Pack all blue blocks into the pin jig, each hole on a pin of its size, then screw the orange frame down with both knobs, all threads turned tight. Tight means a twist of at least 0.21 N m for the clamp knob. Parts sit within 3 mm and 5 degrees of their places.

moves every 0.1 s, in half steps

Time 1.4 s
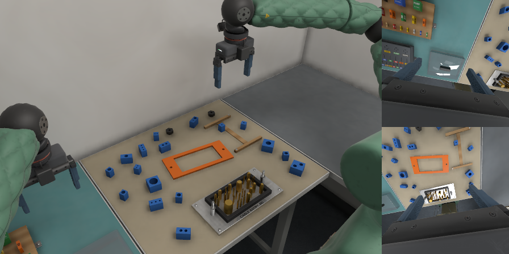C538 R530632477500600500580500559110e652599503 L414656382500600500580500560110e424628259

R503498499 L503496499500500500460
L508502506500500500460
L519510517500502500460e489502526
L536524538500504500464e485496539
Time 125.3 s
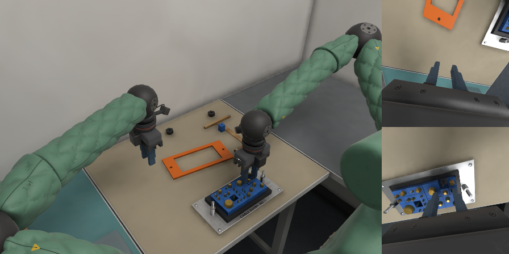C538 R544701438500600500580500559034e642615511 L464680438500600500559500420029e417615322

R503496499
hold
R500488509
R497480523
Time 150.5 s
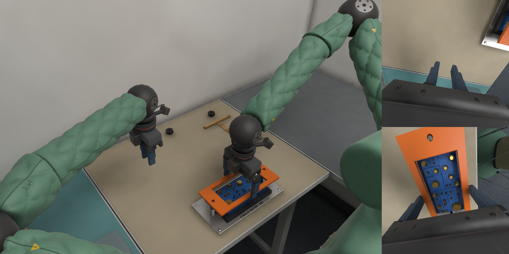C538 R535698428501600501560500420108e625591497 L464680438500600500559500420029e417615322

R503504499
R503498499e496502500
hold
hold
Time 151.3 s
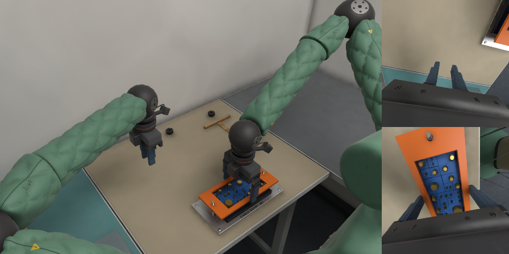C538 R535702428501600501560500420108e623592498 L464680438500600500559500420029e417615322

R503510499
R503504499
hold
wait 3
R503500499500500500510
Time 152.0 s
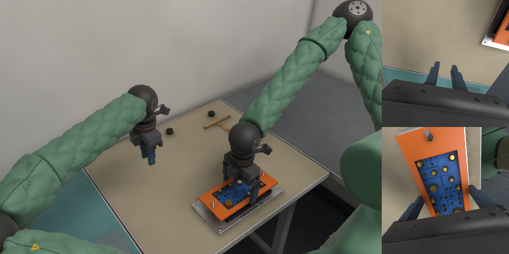C538 R535704428501600501560500420108e622593498 L464680438500600500559500420029e417615322

hold
R502498501
R502492501
R502482501
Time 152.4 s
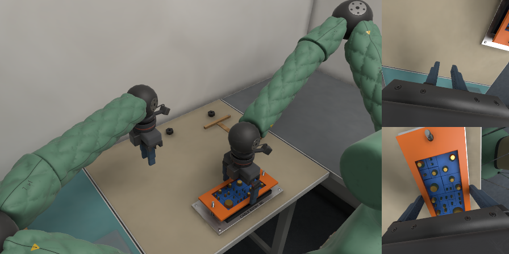C538 R534703428501600501560500420110e622593498 L464680438500600500559500420029e417615322

R498472504
R487462519e515496500
R472454544500498500500e519500502
R454458569500496500500e515514511
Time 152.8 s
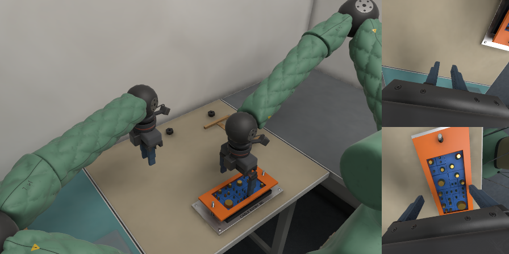C538 R531696433501600501560500420110e626591497 L464680438500600500559500420029e417615322

R438468591499496502500e505526518
R432482599501494503500e491534520
R432490601502492501500e481534518
R432498601500492500500e471536516
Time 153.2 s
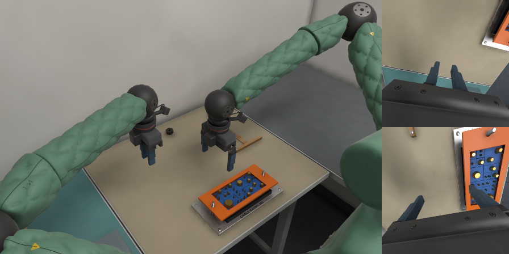C538 R516692454500600500564500423110e626596501 L464680438500600500559500420029e417615322

R431502603502492501500
R432506601502492501500
R432510601502492501500e454544515
R432514601501492503500e449542511
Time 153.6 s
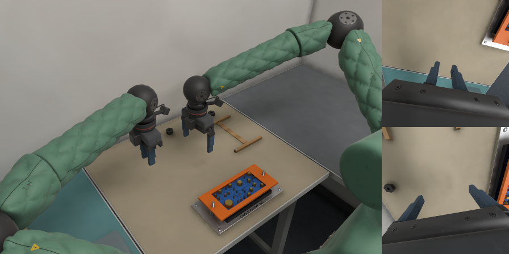C538 R501693477501600500568500427110e619604504 L464680438500600500559500420029e417615322

R432516601501492503500e443546510
R432520601502492501500e440550508
R432524599502494501500e434554506
R437526593502494501500e433554503
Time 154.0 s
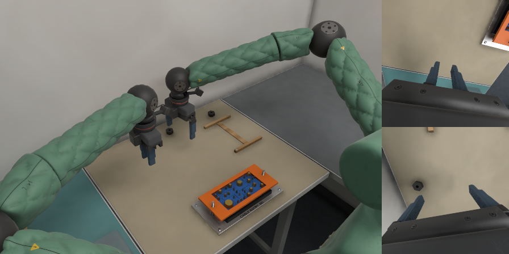C538 R485698499501600500572499431110e609612505 L464680438500600500559500420029e417615322

R443528584e434554502
R456528566501498503500e444546499
R474524539e459538499
R490514518
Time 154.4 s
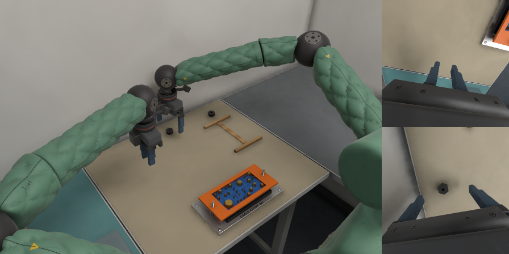C538 R476704514500600500574500432110e600620505 L464680438500600500559500420029e417615322

hold
hold
hold
hold
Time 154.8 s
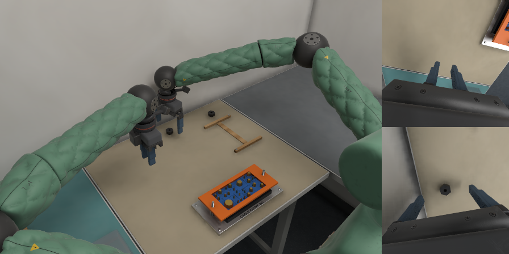C538 R475705514500600500574500432110e599620505 L464680438500600500559500420029e417615321

R501518498500500500460
R501534498500500500460
R502534501500500500460
R503522499500500500460
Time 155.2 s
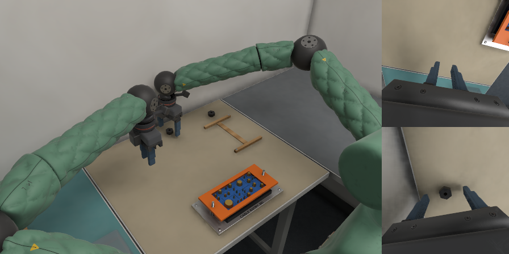C538 R475711514500600500574500432072e598623506 L464680438500600500559500420029e417615322

R503510499500500500474
R503500499
hold
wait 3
R503498499500500500460
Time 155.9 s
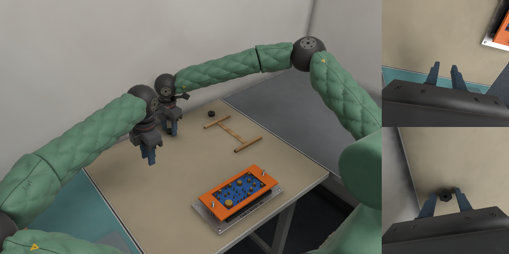C538 R475713514500600500574500432046e598624506 L464680438500600500559500420029e417615322

R503496499500500500460
R503496499500500500460
R503496499502500501460
R503498499502500501490
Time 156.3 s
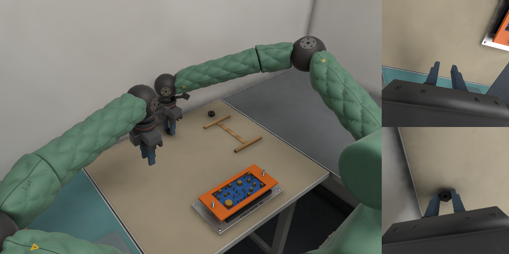C538 R475713514500600501574500432027e598624506 L464680438500600500559500420029e417615322

R503498499500500500490
R503490499500500500490
R504476495
R510456478
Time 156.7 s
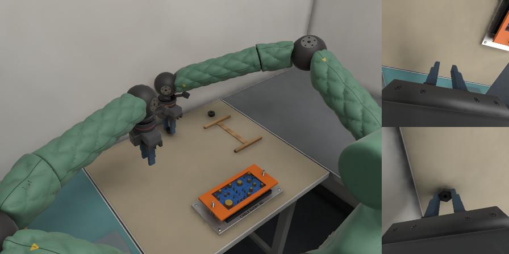C538 R475710513500600501574500432027e598623506 L464680438500600500559500420029e417615322

R519438452500498500500
R532434422498496499500e517462492
R541442402498496499500e521460492
R545452387500494500500e521462492
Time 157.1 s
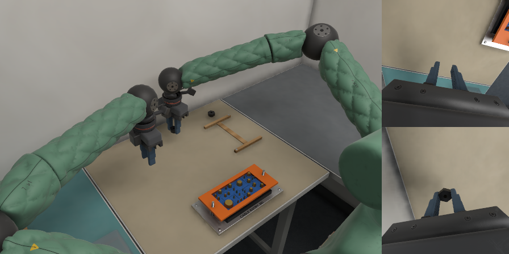C538 R482697495500600501576501435027e605613504 L464680438500600500559500420029e417615321

R547466383498494499500e515470491
R548472377498494499500e510476491
R547478379498494499500e506478492
R548482377498494499500e500476489
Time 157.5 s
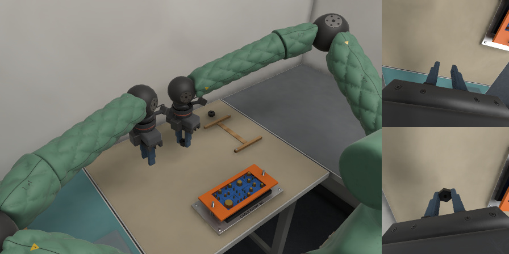C538 R492692469500600501579501438027e609604502 L464680438500600500559500420029e417615322

R548486377498494499500e495476487
R547490379498494499500e489480486
R548492377498494499500e483480484
R550494376500494500500e478480481
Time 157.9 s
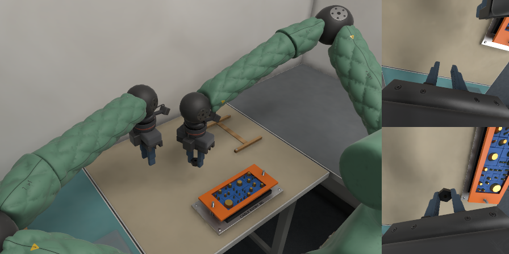C538 R502690442500600501581500442027e609597497 L464680438500600500559500420029e417615322

R548496375500494500500e472480479
R544500384498494499500e466482478
R543504392e462484477
R533506414e466490483
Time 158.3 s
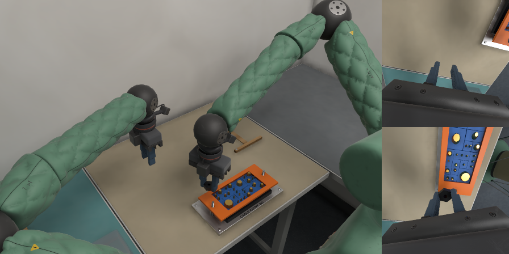C538 R511691418500600501583500445027e603590491 L464680438500600500559500420029e417615322

R522508444e474500491
R513508471e481506498
R507508490
R503508497
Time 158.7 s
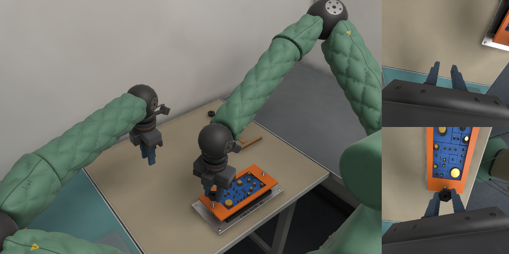C538 R513693412500600500583500445027e599589489 L464680438500600500559500420029e417615322

R503506499
R503504499
R503504499
hold
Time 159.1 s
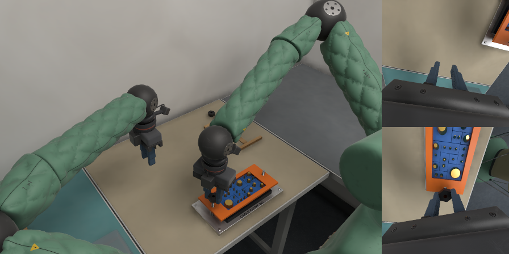C538 R513694412500600500583500445027e598589489 L464680438500600500559500420029e417615322

R502500501
R502500501
hold
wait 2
R503500497499498502500
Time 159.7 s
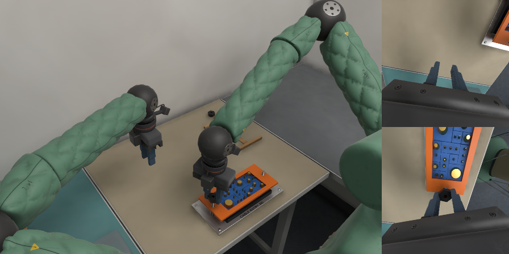C538 R513695412500600500583500445027e598590489 L464680438500600500559500420029e417615322

R503504497
R503506499
R503508499
R503512499
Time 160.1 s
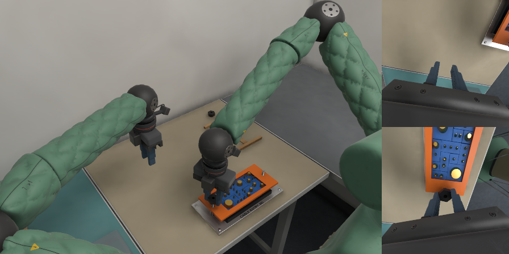C538 R513696412500600500584500445027e598591490 L464680438500600500559500420029e417615322

R503514499
R503512499
R503508499
hold
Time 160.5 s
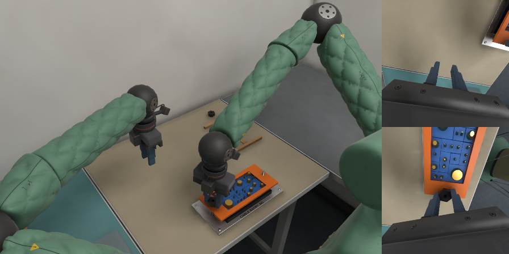C538 R513699412500600500584500445027e596592490 L464680438500600500559500420029e417615322

R503502497
hold
hold
R503502497500500500519
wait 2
